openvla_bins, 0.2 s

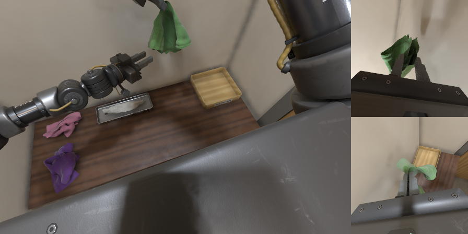R -43 -351 483, 43 -8 90, 75 59 -30, 2. L -111 -228 588, 66 -59 47, -75 -59 30, 28. Base. Camera 820, 0 -46 -89

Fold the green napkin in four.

128 128 128 128 128 128 7 128 128 128 128 128 128 64 128 128 128
